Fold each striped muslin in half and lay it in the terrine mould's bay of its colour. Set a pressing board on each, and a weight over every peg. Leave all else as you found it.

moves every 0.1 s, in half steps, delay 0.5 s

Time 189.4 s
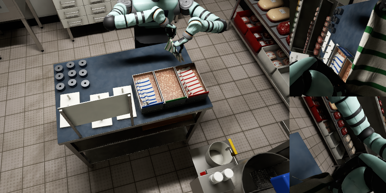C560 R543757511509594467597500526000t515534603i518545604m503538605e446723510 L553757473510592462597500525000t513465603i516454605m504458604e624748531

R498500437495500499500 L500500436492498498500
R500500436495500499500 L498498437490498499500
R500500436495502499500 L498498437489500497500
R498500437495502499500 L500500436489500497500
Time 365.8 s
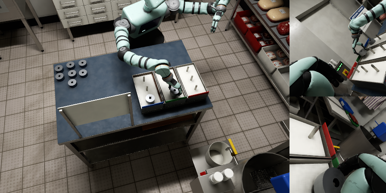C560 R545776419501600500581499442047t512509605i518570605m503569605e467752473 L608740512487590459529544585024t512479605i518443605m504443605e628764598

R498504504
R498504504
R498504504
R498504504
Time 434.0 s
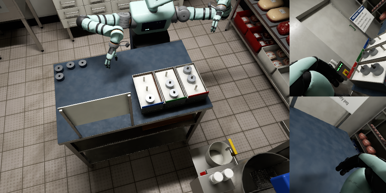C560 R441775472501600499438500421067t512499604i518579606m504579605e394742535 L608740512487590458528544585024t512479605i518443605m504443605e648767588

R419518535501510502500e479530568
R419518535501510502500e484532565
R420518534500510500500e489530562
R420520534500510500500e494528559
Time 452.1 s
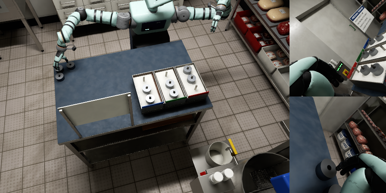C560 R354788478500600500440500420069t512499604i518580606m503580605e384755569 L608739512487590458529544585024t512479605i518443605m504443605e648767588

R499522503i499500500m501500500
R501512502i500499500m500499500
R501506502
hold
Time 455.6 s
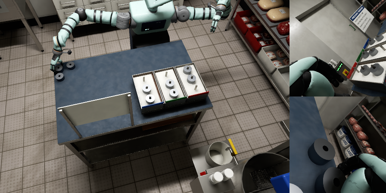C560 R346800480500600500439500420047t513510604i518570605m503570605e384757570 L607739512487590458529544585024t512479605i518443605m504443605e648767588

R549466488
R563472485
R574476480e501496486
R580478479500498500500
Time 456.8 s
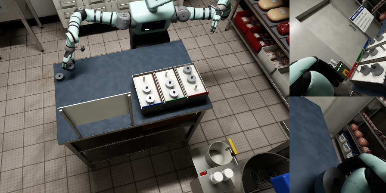C560 R378783471500600500440500420047t513510604i518570605m503570605e385751563 L608739512487590458529544585024t512479605i518443605m504443605e648767588

R583480480500498500500
R584480482
R585480483500498500500
R586478485
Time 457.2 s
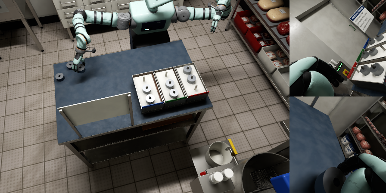C560 R397780465499600500441500420047t513510604i518570605m503570605e386748553 L608739512487590458529544585024t512479605i518443605m504443605e648767588

R584478486499498498500e532484443
R584480486
R584478486498498501500
R584480486500496500500
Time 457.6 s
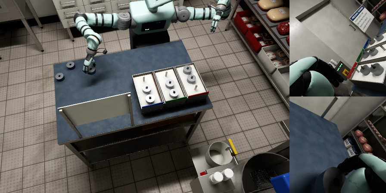C560 R416777460499600500442500419047t513510604i518570605m503570605e390746541 L608739512487590458529544585024t512479605i518443605m504443605e648767588

R585480488
R584478489499498498500
R583480487t501531492m500489498
R583480487500498500500
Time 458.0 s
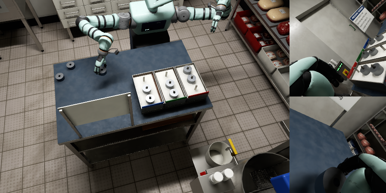C560 R432774457500600500442500418047t513510604i518570605m503570605e396743532 L608739512487590458528544585024t512479605i518443605m504443605e648767588

R585480491
R584482493497498499500
R583484496497496499500
R584488502
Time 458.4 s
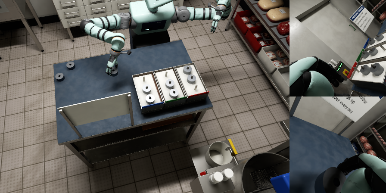C560 R454771453500600500444500417047t513510604i518570605m503570605e409738517 L608739512487590458528544585024t512479605i518443605m504443605e648767588

R585490507
R586492508499498498500
R585492511
R583494512500498500500
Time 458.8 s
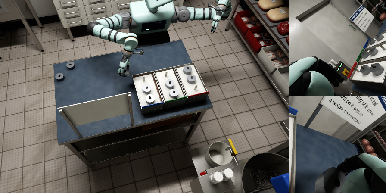C560 R470768450499600500445500417047t511510604i518570605m503570605e420734510 L608740512487590458528544585024t512479605i518443605m504443605e648767588

R583494512500496500500
R578494511
R573496511499498498500
R569496511499498498500t504530492
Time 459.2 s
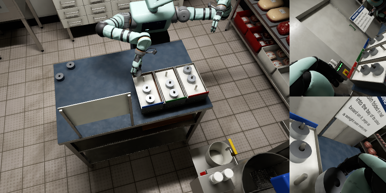C560 R492767451499600500447499415047t511510604i518570605m503570605e439730504 L608740512487590458528544585024t512479605i518443605m504443605e648767588

R562496511
R553498511
R547498510499498498500
R542498508
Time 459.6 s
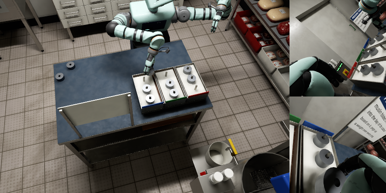C560 R511767453499600500448500415047t511510604i518570605m503570605e456728502 L608740512487590458528544585024t512479605i518443605m504443605e648767588

R537498509
R528496509
R521496509
R513496506
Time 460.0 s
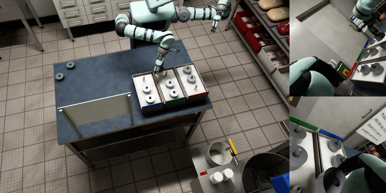C560 R525768454499600500449500414047t513510604i518570605m503570605e468728502 L608740512487590458528544585024t512479605i518443605m504443605e648767588

R506494503
hold
hold
R498494504
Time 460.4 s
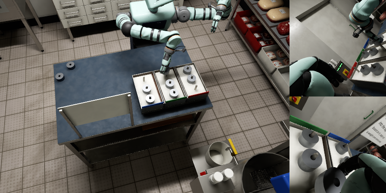C560 R533769456499600500449500414047t513510604i518570605m503570605e474729503 L608740512487590458528544585024t512479605i518443605m504443605e648767588

hold
Rt501530492m501489498
hold
R495494503
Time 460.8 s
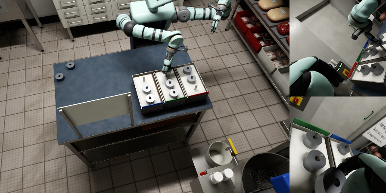C560 R535769456500600500449500414047t513510604i518570605m503570605e476729504 L608740512487590458528544585024t512479605i518443605m504443605e648767588

R493494504
hold
hold
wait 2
R498496504
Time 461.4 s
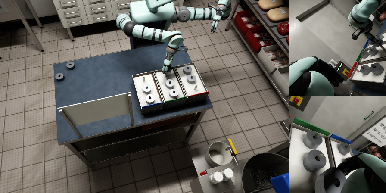C560 R535769456500600500449500414047t512510604i518570605m503570605e476729504 L608740512487590458528544585024t512479605i518443605m504443605e648767588

R495500503499498498500
R495502503498498497500
R496504505
R498504504
R497504502
R497504502
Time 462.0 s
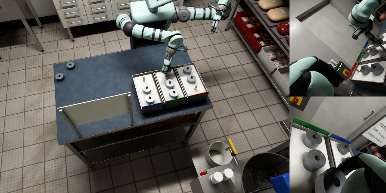C560 R535770456500600500449500414047t512510604i518570605m503570605e476729504 L608740512487590458528544585024t512479605i518443605m504443605e648767588

R498504504t504531492
R498504504
R497504502
R497504502
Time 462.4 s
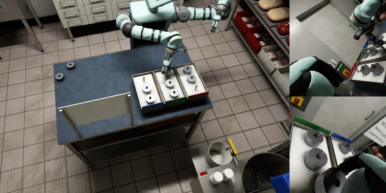C560 R535772456501600499450500413047t511510604i518570605m503570605e474730503 L608740512487590458528544585024t512479605i518443605m504443605e648767588

R498504504
R498504504
R498506504
R497506502e504518491
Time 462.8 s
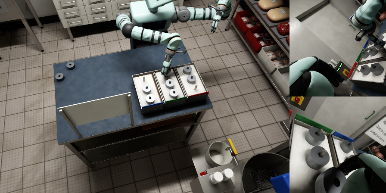C560 R534774456501600499450500413047t512510604i518570605m503570605e474731502 L608740512487590458528544585024t512479605i518443605m504443605e648767588

R497504502
R497504502
R498504504
R498504504
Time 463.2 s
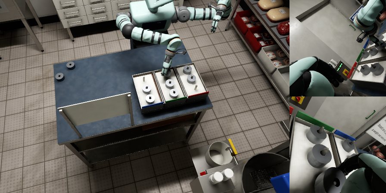C560 R534777456501600499450500413047t513510604i518570605m503570605e474732501 L608740512487590458528544585024t512479605i518443605m504443605e648767588

R498504504
R497504502
R497504502
R498504504
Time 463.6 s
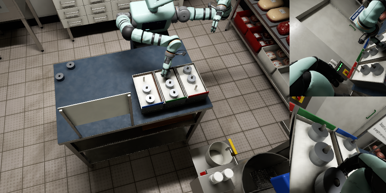C560 R534779456501600499450500413047t513510604i518570605m503570605e473734500 L608740512487590458528544585024t512479605i518443605m504443605e648767588

R498502504
R497500502
hold
R498498501
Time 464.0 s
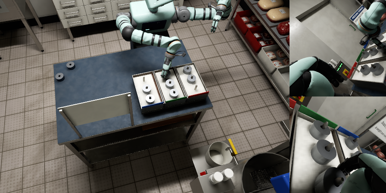C560 R534782456501600499450500413047t513510604i518570605m503570605e473735500 L608740512487590458528544585024t512479605i518443605m504443605e648767588

Rt502531492
hold
R497494502
hold
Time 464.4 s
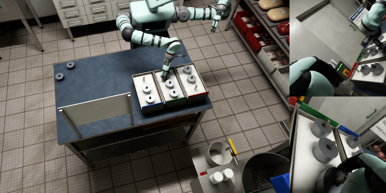C560 R534783456501600499450500413047t513510604i518570605m503570605e473735499 L608740512487590458528544585024t512479605i518443605m504443605e648767588

hold
hold
hold
hold
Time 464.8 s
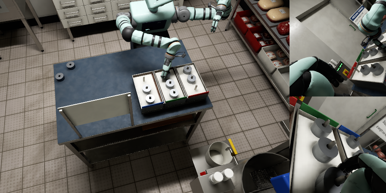C560 R534783456501600499450500413047t512510604i518570605m503569605e473736499 L608740512487590458528544585024t512479605i518443605m504443605e648767588

hold
R498500504t501524496i499484498m501492499
Rt500508500i500494500m500497500
Rt500499500i500501500m500501500
Rt500499500
Rt500499500i500502500m500502500
Rt500499500i500502500m500502500
Rt501494499i500506500m500506500
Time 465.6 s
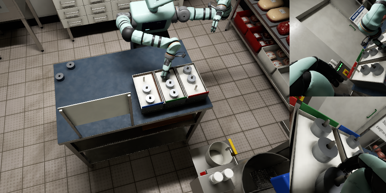C560 R534783456501600499450500413047t512510604i518570605m503569605e473736499 L608740512487590458528544585024t512479605i518443605m504443605e648767588

Rt501494500i500506500
Rt501496500i500503500m500503500
Rt500499500i500499500
Rt500501500m501499500
hold
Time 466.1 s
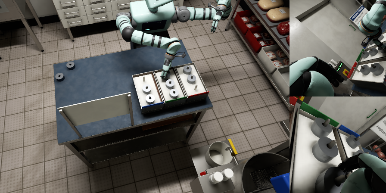C560 R534784456501600499450500413054t512507604i518573605m503572605e473736499 L608740512487590458528544585024t512479605i518443605m504443605e648767588

hold
R498492501
R498486501
R497478502
R497470502m500501500
R498462504
R497456502
R489458502500502500500
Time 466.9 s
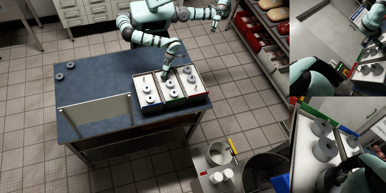C560 R535783456501600499450500413061t513502604i518576605m504576605e474735500 L608740512487590458528544585024t512479605i518443605m504443605e648767588

R477462504t500499500
R458470503500504500500
R441480502500508500500i500501500m500501500
R425488502500510500500
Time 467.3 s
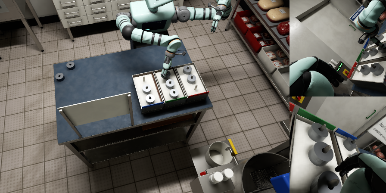C560 R534776456501600499450500413061t513502604i518576605m504576605e474732501 L608740512487590458528544585024t512479605i518443605m504443605e648767588

R412492504500510500500t500499500
R408494505503510501500
R407494503503510501500m500501500e428504502
R407496503501512502500
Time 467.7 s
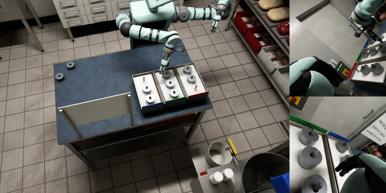C560 R530770456501600499448500414062t513502604i518576605m504576605e470728503 L608740512487590458528544585024t512479605i518443605m504443605e648767588

R407496503501512502500t500499500i500501500
R407496503501510502500
R406496506501510502500m500501500
R407498507501512502500
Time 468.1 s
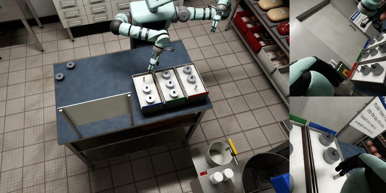C560 R509768457501600499441500419063t513501604i518577605m504577605e450725504 L608740512487590458528544585024t512479605i518443605m504443605e648767588

R407500507501512502500i499501500
R409504511501510502500
R411508514501510502500t500499500i500501500
R411510517500510500500
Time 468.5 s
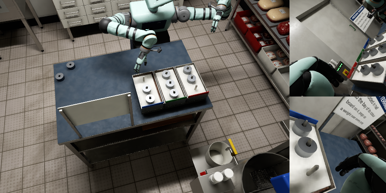C560 R489768457501600500435500424065t512500604i518578605m504578605e433726508 L608740512487590458528544585024t512479605i518443605m504443605e648767588

R411512517500510500500
R410512520501510502500
R412512519501510502500
R412512519500510500500
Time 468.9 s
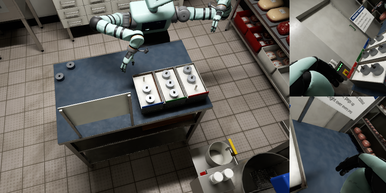C560 R468769459500600500429500430066t512500604i517579605m504579605e418728515 L608740512487590458528544585024t512479605i518443605m504443605e648767588

R412512519500510500500m500501500
R411512521501510502500
R413512525501508502500
R416514527500508500500
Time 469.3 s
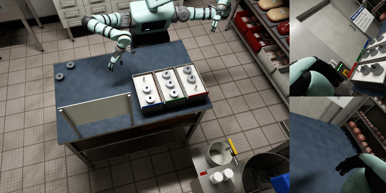C560 R448772463500600500424500435067t512499604i518579605m504579605e404735525 L608739512487590458528544585024t512479605i518443605m504443605e648767588

R415514528500508500500t500499500i500501500
R416514530501506502500
R417514532501504502500
R417514532500504500500
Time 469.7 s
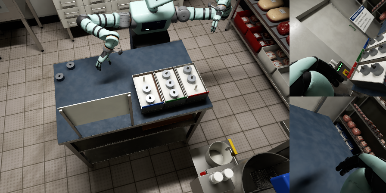C560 R431775466500600500420500441067t512499604i518579605m504579605e396740533 L608739512487590458528544585024t512479605i518443605m504443605e648767588

R417514532498506501500m500501500
R417514532499506503500e487532549
R417514532501506502500e490536543
R416514530500506500500
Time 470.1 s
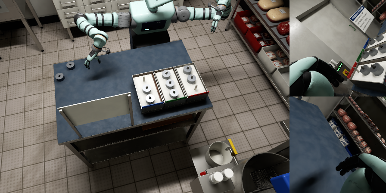C560 R412779472501600500417501445068t512499604i518580605m504579605e388748546 L608739512487590458529544585024t512479605i518443605m504443605e648767588

R420516530
R428518528500504500500
R435522524
R448528518499502503500e500524516
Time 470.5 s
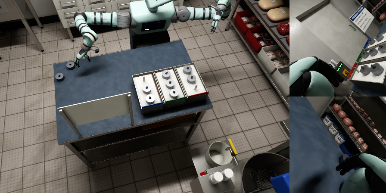C560 R393783479500600500415500448069t512498604i518580605m504580605e384755559 L608739512487590458529544585024t512479605i518443605m504443605e648767588

R461532513499502503500e500524516
R477532509e501514509
R487530505t500502500e501508509
R493526504t500501500i500499500m500499500e500502504
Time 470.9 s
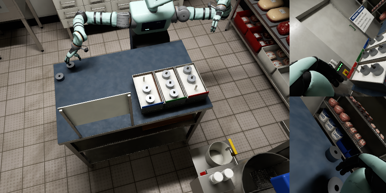C560 R374788486501600500413501451069t512498604i518580605m504580605e383763571 L608739512487590458529544585024t512479605i518443605m504443605e648767588

R499520503t500501500i499500500m499500500e500494500
R501514502i500499500m500499500e500490500
R501506502e500488500
R501500502
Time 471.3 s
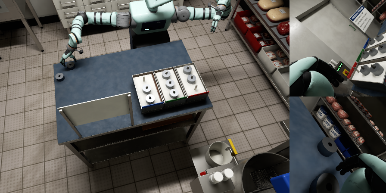C560 R366795488500600500412500452069t512498604i518580605m504580605e383767573 L608739512487590458529544585024t512479605i518443605m504443605e648767588

hold
hold
hold
hold
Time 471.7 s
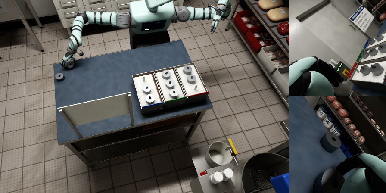C560 R365801488500600500412500452067t512500604i518579605m503580605e383766575 L608739512487590458529544585024t512479605i518443605m504443605e648767588

R501498502
R503498501
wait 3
Rt500506500i500495500m500495500
Rt500512500i500489500m500489500
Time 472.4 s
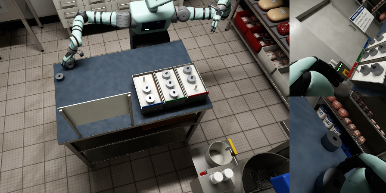C560 R366801488500600500412500452067t512500604i518579605m504579605e383765574 L608739512487590458529544585024t512479605i518443605m504443605e648767588

Rt500513500i500489500m500488500
Rt500512500i500489500m500488500
Rt500505500i500498500m500499500
Rt501516498i499491499m500497498
Rt502528495i499484498m500493498
Rt502531494i499481497m500490498
